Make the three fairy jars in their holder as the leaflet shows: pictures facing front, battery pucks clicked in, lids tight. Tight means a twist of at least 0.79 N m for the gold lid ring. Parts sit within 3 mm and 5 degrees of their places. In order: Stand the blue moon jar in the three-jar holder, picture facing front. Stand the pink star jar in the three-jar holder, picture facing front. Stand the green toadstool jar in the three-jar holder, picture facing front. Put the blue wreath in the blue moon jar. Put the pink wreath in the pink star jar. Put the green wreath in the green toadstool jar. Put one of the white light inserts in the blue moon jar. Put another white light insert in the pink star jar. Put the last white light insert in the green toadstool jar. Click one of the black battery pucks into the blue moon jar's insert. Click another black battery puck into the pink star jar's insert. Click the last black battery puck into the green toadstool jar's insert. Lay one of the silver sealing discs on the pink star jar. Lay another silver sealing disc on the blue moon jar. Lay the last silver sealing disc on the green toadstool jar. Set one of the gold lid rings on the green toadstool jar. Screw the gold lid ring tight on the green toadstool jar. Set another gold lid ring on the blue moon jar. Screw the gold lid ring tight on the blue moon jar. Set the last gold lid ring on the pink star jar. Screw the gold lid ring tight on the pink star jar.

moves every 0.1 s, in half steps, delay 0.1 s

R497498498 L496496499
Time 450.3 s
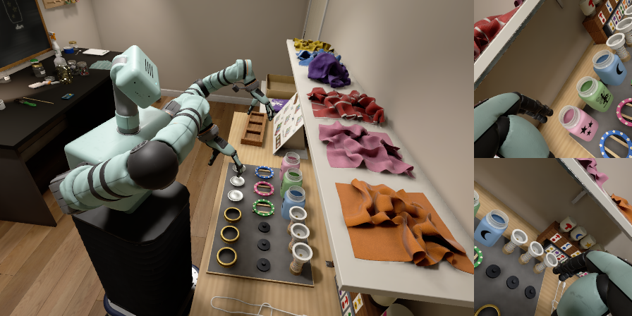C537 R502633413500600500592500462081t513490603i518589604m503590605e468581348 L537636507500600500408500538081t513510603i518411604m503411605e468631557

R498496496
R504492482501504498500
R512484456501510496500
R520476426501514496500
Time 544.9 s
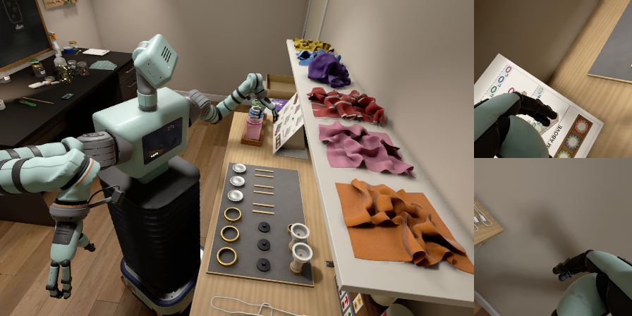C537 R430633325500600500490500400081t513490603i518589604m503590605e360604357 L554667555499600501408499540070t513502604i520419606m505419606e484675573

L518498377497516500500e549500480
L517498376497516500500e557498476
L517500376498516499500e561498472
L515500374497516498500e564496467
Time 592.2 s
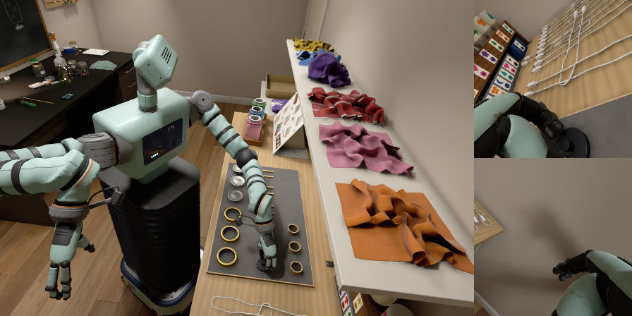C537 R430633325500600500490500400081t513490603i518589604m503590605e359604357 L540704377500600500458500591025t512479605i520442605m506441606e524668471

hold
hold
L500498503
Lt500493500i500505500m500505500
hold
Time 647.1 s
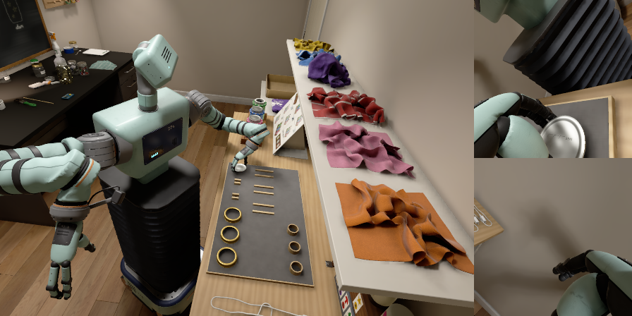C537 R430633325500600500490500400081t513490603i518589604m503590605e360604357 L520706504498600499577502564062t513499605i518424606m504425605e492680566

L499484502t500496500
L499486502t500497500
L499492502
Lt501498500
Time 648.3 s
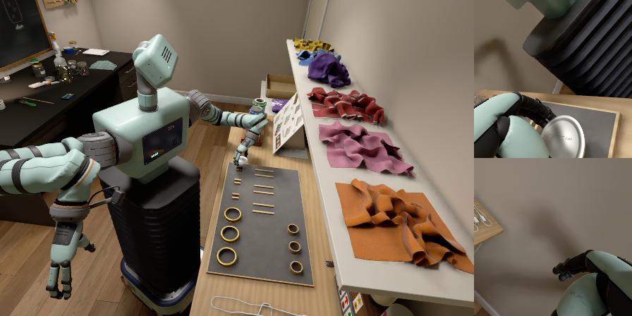C537 R430633325500600500490500400081t513490603i518589604m503590605e360604357 L522697509499600500557501582063t513500604i518425605m504425605e488676571

L520456572503448502500e451472533
L519454579504448501500e451470530
L518452580504448501500
L517452585503448502500
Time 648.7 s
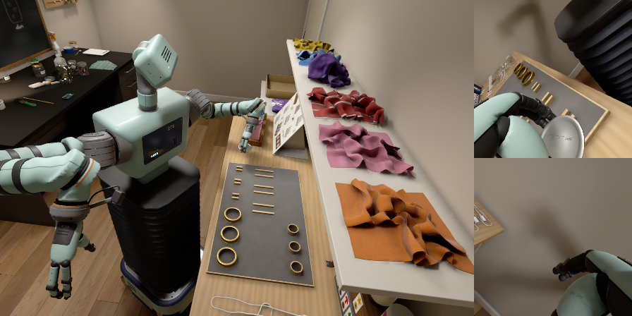C537 R430633325500600500490500400081t513490603i518589604m503590605e360604357 L526688525498600501520499598063t513500604i518425605m504424605e477671578

L516454586502448501500
L516454589502446501500e458474515
L516456592500446503500e464474513
L515458594500448503500e470472512
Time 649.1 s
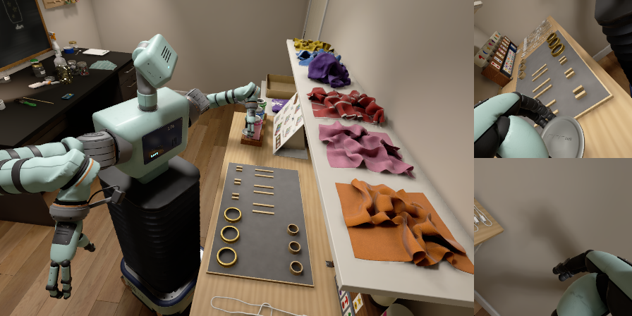C537 R430633325500600500490500400081t513490603i518589604m503590605e360604357 L530677545496600500479499598063t513500604i518425605m504424605e467663583

L517462595502448501500e474474510
L519466599502448501500e483474509
L521470603499448502500e489480507
L522476607499446502500e495482506
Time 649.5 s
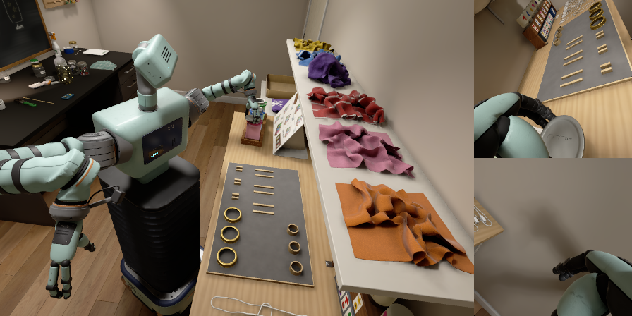C537 R430633325500600500490500400081t513490603i518589604m503590605e360604357 L534669566494600498442499582063t513500604i518425605m504424605e461657585

L526482609500446500500e506488505
L529486612500448500500e515492504
L530492613498448499500e520494503
L532500614498448499500e529496502
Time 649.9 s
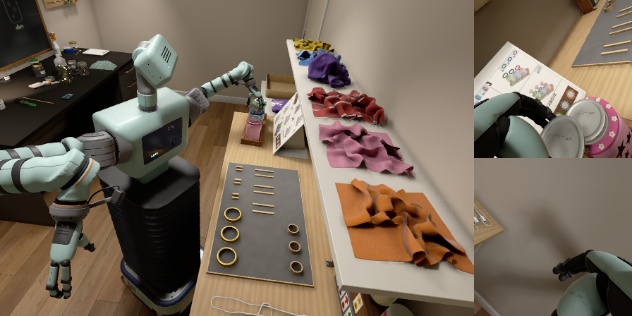C537 R430633325500600500490500400081t513490603i518589604m503590605e360604357 L540666591496600493415500552063t513500604i518425605m504424605e462654586

L532506614500450500500e536496500
L533510613501450498500e546496500
L531516609501452498500
L527522601501456498500
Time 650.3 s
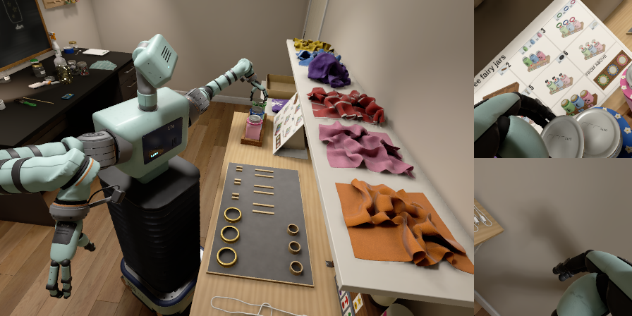C537 R430633325500600500490500400081t513490603i518589604m503590605e360604357 L547667616500599490401501516063t513500604i518425605m504424605e470652587

L524520580503466500500
L516514554503476500500
L508508532503486500500
hold
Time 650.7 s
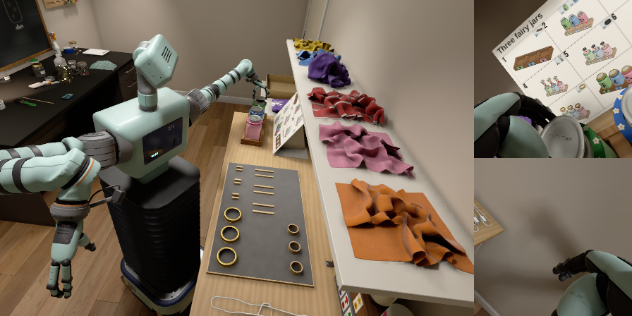C537 R431633326500600500490500400081t513490603i518589604m503590605e360604357 L551671632502599489400502493063t513500604i518425605m504424605e479649587

L500500500
hold
hold
hold
hold
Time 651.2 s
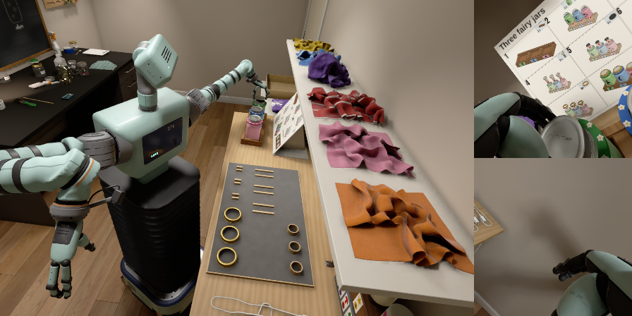C537 R430633325500600500490500400081t513490603i518589604m503590605e360604357 L551672633502600490400502492063t513500604i518425605m504424605e480649587

L500496497
hold
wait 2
L500502500507500501500
L500506500513500500500
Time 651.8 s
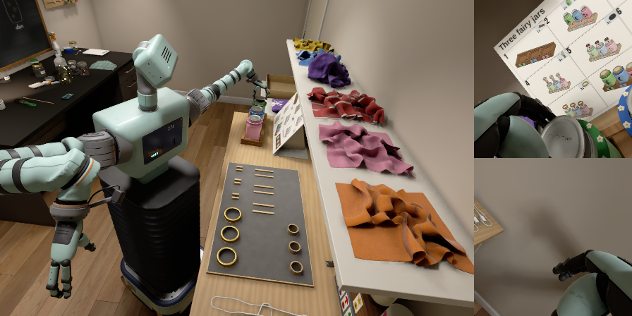C537 R430633325500600500490500400081t513490603i518589604m503590605e360604357 L552672632502600490400502492063t513500604i518425605m504424605e480649587

L498508499
L498510499
L498510499
L498506499
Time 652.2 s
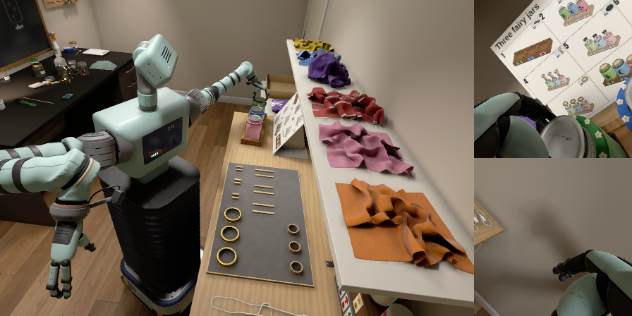C537 R430633325500600500490500400081t513490603i518589604m503590605e360604357 L552674633502600496400502492063t513500604i518425605m504424605e478651586

L498502499
hold
hold
hold
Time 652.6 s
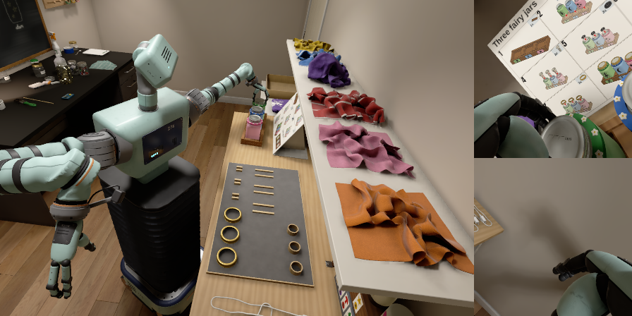C537 R430633325500600500490500400081t513490603i518589604m503590605e360604357 L552676632502600496400502492063t513500604i518425605m504424605e478652586

Lt500499500
Lt500499500i500501500
Lt500501500i500499500m500499500
Lt500502500i500498500m500498500
Lt500503500i500497500m500497500
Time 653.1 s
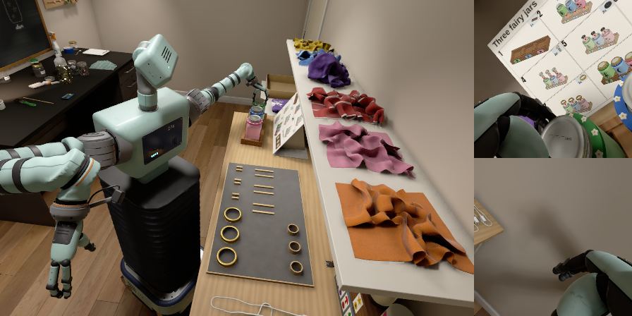C537 R430633325500600500490500400081t513490603i518589604m503590605e360604357 L552676632502600496400502492063t513500604i518425605m504424605e478652586

Lt500503500i500497500m500497500
Lt500506500i500491500m500492500
Lt500508499i500489499m500489500
hold
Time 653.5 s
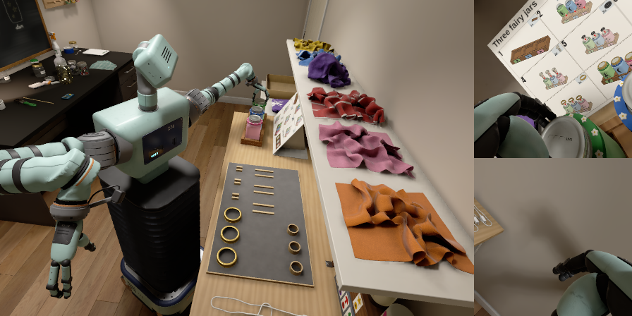C537 R430633325500600500490500400081t513490603i518589604m503590605e360604357 L552676632502600496400502492072t513505604i518420605m503420605e478652586

hold
hold
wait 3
L498492499502500501500
L497476500505504504500
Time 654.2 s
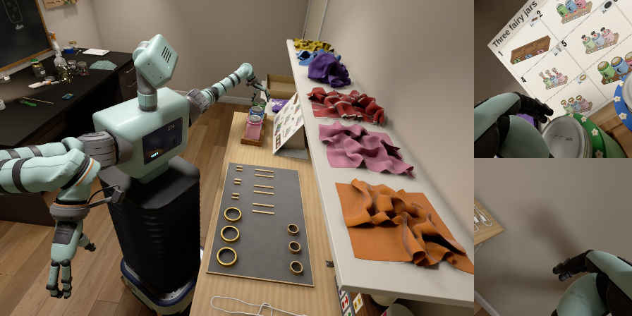C537 R430633325500600500490500400081t513490603i518589604m503590605e360604357 L552676632502600496400502492081t513511603i518411604m503411605e478652586

L498464493509512505500
L500468472506528505500
L501476444501544506500
L500482413501550506500
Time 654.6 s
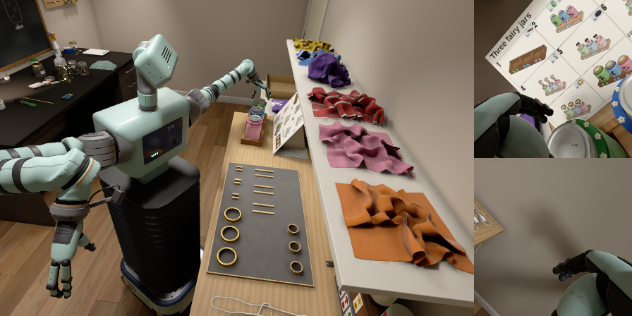C537 R430633325500600500490500400081t513490603i518589604m503590605e360604357 L551671630499600500400499503081t513511603i518411604m503411605e478649587

L502486387500550503500
L501492376499546504500
L501494373499542504500e482516496
L499496372498538503500e490514497
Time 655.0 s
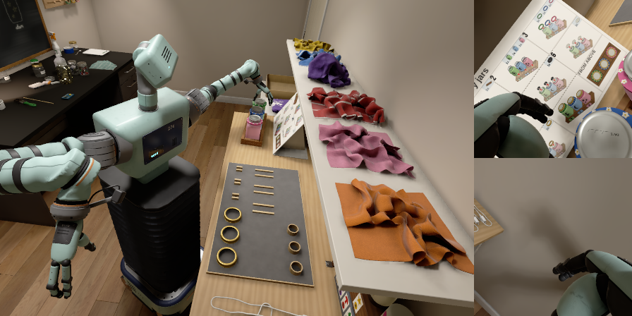C537 R430633325500600500490500400081t513490603i518589604m503590605e360604357 L552668608496600503408495539081t513511603i518411604m503411605e475651587

L499500372498536503500e495512496
L499502372498536503500e501512496
L499504372499534502500
L499506372499532502500
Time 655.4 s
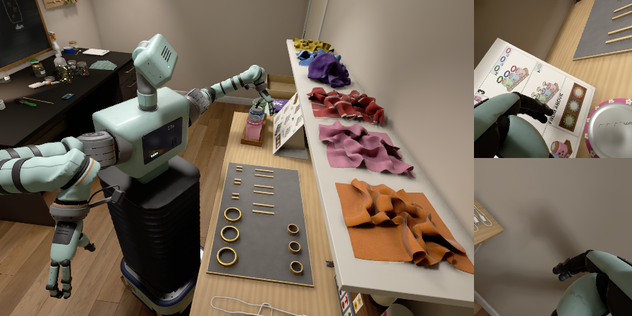C537 R430633325500600500490500400081t513490603i518589604m503590605e360604357 L552668580495600505423493563081t513511603i518411604m503411605e474654586

L496506372499532502500
L494508373497532500500e532510492
L494512373497530500500e540514488
L494514373497528500500e547510486
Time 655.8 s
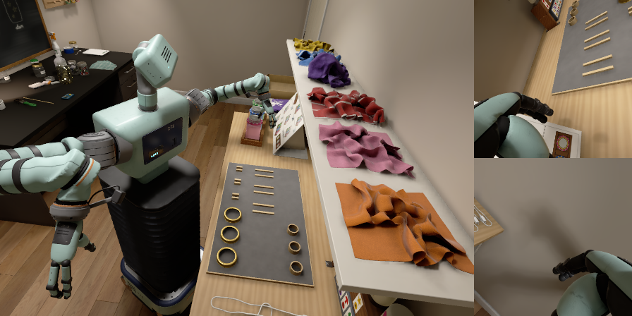C537 R430633325500600500490500400081t513490603i518589604m503590605e360604357 L552671552496600507440492580081t513511603i518411604m503411605e478655585

L492514374497526500500e551508484
L490514374497526500500e559506480
L488516376497524500500e561508477
L486518376496522499500
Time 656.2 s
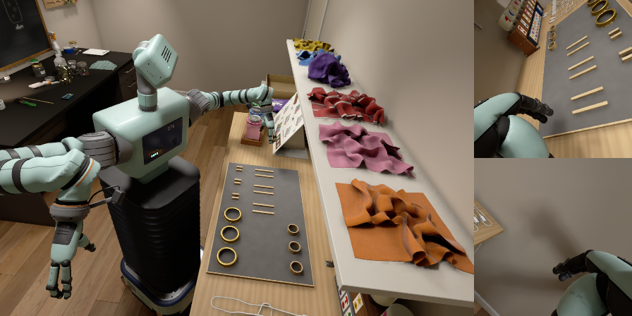C537 R430633325500600500490500400081t513490603i518589604m503590605e360604357 L551674524497600508458491590081t513511603i518411604m503411605e490656582

L483516377496520499500
L480516377496518499500e575502457
L477518377496516499500e577510448
L474518378496514499500e578514437
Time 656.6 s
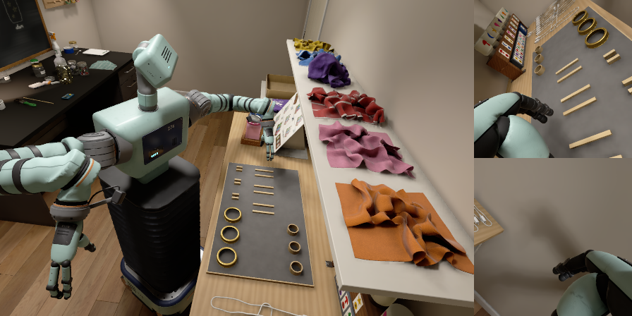C537 R431633325500600500490500400081t513490603i518589604m503590605e360604357 L547679497498600508472492596081t513511603i518411604m503411605e506656574

L471518378496510499500e575520427
L469516378494508501500e570530415
L467518380494506501500e560542402
L465518380496504499500e550548392
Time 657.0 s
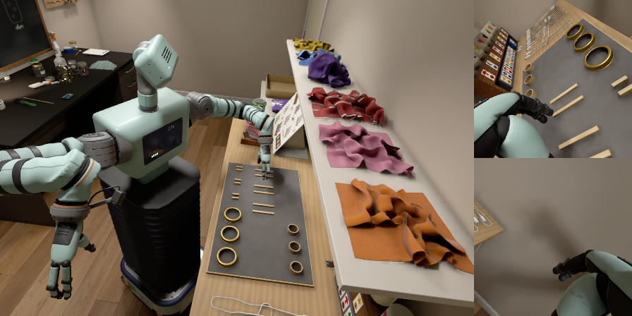C537 R431633325500600500490500400081t513490603i518589604m503590605e360604357 L542684470499600507481493598081t513511603i518411604m503411605e523659558

L462516381496502499500e539548386
L459516381e529544383
L456516381494498498500e516540380
L453516382e504538378
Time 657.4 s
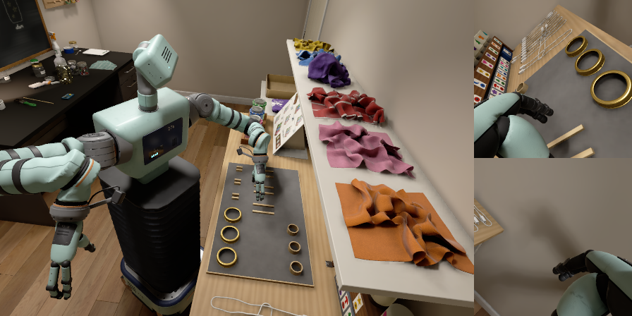C537 R430633325500600500490500400081t513490603i518589604m503590605e359604357 L534689444499600505482494598081t513511603i518411604m503411605e532669534

L452516383496496499500e494534378
L451516385496492499500
L450516386496492499500
L448514385496490499500
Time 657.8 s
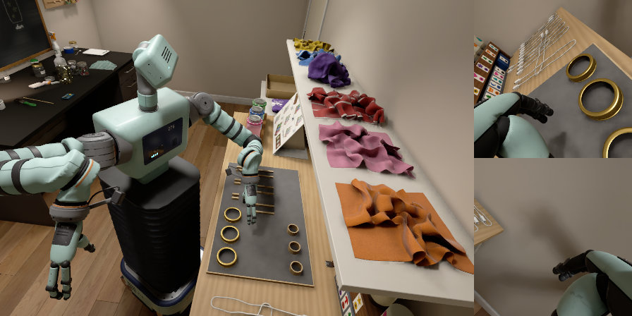C537 R430633325500600500490500400081t513490603i518589604m503590605e359604357 L524693418499600504479496598081t513511603i518411604m503411605e532675507

L447514387496488499500
L448512392494488498500
L449510403494490498500
L462508429496492499500
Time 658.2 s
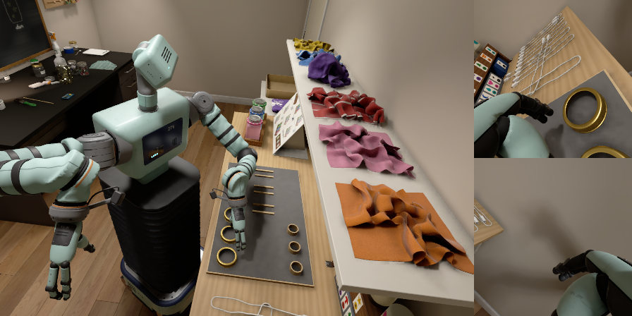C537 R430633325500600500490500400081t513490603i518589604m503590605e359604357 L514697393500600502471498596081t513511603i518411604m503411605e525676483

L476504456496494499500
L488500480e495492481
hold
hold
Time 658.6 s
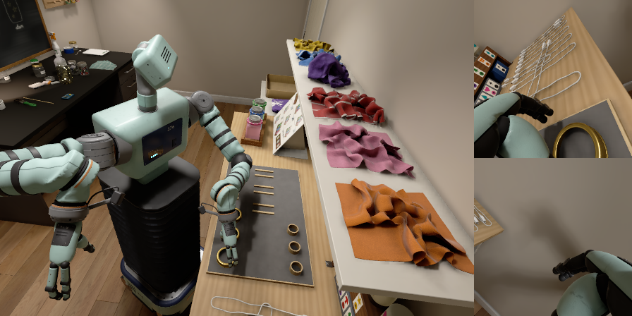C537 R430633325500600500490500400081t513490603i518589604m503590605e359604357 L508699382500600501467500594081t513511603i518411604m503411605e520675473

hold
hold
hold
L499496504
hold
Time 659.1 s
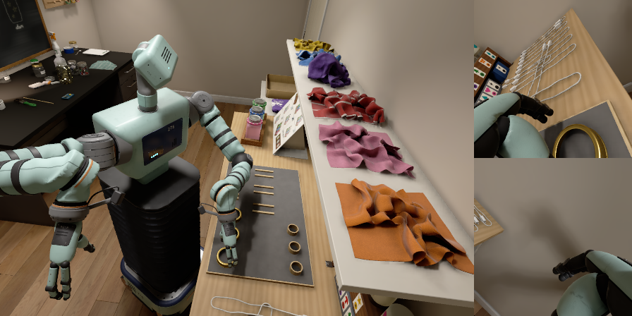C537 R430633325500600500490500400081t513490603i518589604m503590605e359604357 L508699382500600500467500594081t513511603i518411604m503411605e520675473

hold
hold
L498514506e506496505
L497532508e505500509
L499534507e505500509
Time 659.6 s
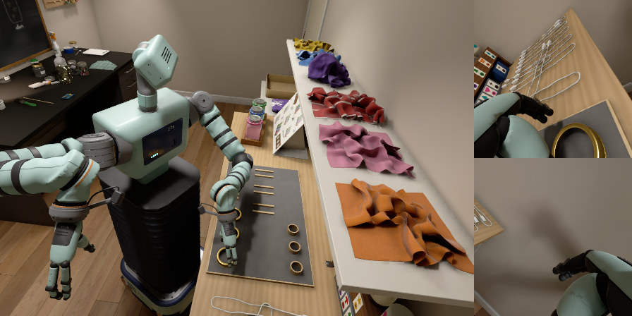C537 R430633325500600500490500400081t513490603i518589604m503590605e359604357 L508700382500600500467500594081t513511603i518411604m503411605e521674474

L500526503e503500505
L500514503
hold
hold
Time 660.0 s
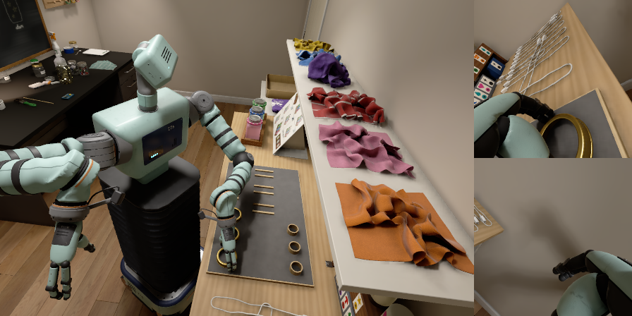C537 R430633325500600500490500400081t513490603i518589604m503590605e359604357 L508707383500600500467500594081t513511603i518411604m503411605e521675475

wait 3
Lt500493501i499505501m500502500
Lt500488501i499512501m500508500
Lt500484501i500516501m500512500
Lt500488500i500513500m500512500
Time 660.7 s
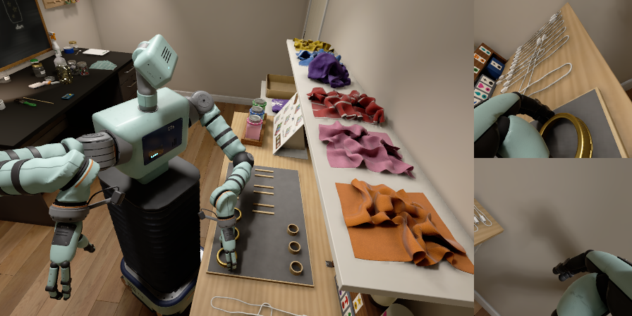C537 R430633325500600500490500400081t513490603i518589604m503590605e359604357 L508707383500600500467500594073t513503604i517419605m503415605e521675475

Lt500499500i500500501m500511500
Lt500494501i500505501m500499500
Lt500488501i499509501m501500500
Lt500482500i500511500m500501500
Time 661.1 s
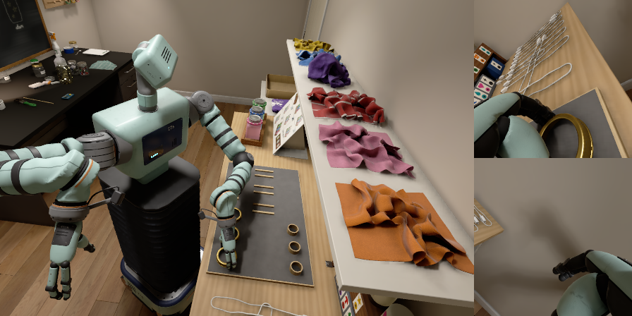C537 R430633325500600500490500400081t513490603i518589604m503590605e359604357 L508707383500600500467500594068t513502604i518421606m503421605e521675475

L499496502500498500500m500503500
L500484503500494500500t501484500
L504468508500488500500
L517462526500474500500i499512501
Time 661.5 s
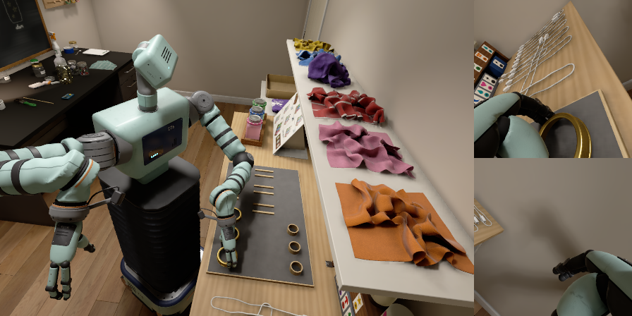C537 R430633325500600500490500400081t513490603i518589604m503590605e359604357 L508705383500600500464500593066t513499604i518421605m503420605e521675475

L533462549500462500500
L550460572500458500500
L560460591500460500500
L566464601502462501500e526508564
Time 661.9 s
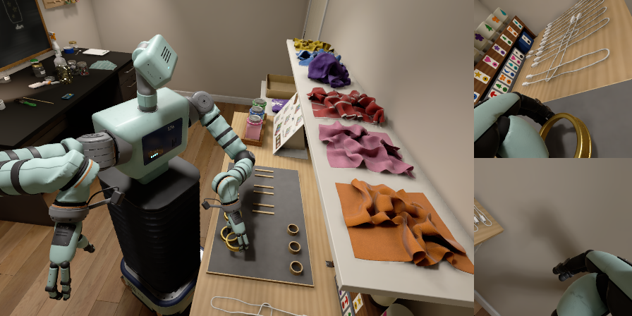C537 R430633325500600500490500400081t513490603i518589604m503590605e359604357 L516696395500600500440500580066t513499604i518421605m503420605e523676480

L567468602502466501500
L566474603501468498500
L565478605501468498500
L562480608503470500500
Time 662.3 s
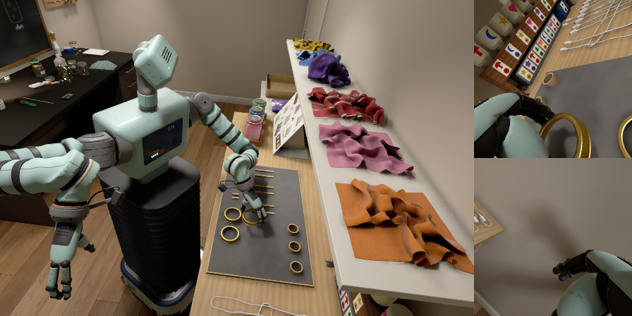C537 R430633325500600500490500400081t513490603i518589604m503590605e359604357 L531690417500600499421500562066t513499604i518421605m503420605e528678496

L561482610503470500500
L560484611501470498500
L557486611501470498500
L553486613503468500500
